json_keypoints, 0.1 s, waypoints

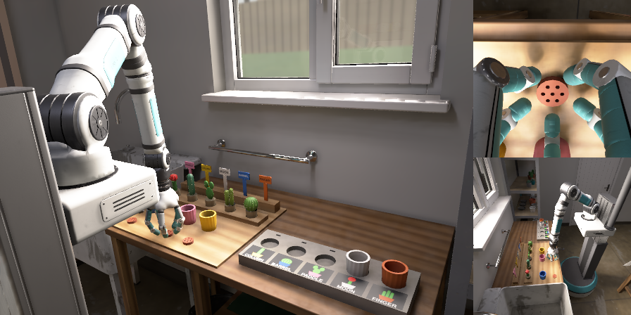R 421 195 802, 0 0 -100, 81 59 0, 47, tips 0 -32 147, 30 -10 147, 19 26 147, -18 26 147, -30 -10 147. Base. Camera -286 -651 1383, 76 57 -31, 58 -81 -7
{"arm": {"points": [421.4, 194.5, 921.7, 394.1, 174.7, 801.7, 448.6, 214.3, 801.7], "thumb": [0.0, -31.6, 146.6], "index": [30.4, -9.6, 146.8], "middle": [18.9, 25.8, 146.8], "ring": [-18.4, 25.6, 146.7], "little": [-30.1, -9.6, 146.7]}, "base": [0.0, 0.0, 0.000]}

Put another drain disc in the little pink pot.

{"arm": {"points": [422.3, 194.2, 915.2, 394.5, 174.1, 795.4, 449.3, 213.8, 795.1], "thumb": [0.0, -31.8, 146.7], "index": [30.0, -9.8, 146.9], "middle": [19.1, 26.0, 146.9], "ring": [-18.5, 25.9, 146.9], "little": [-30.5, -9.7, 146.8]}, "base": [-0.7, -0.5, 0.000]}
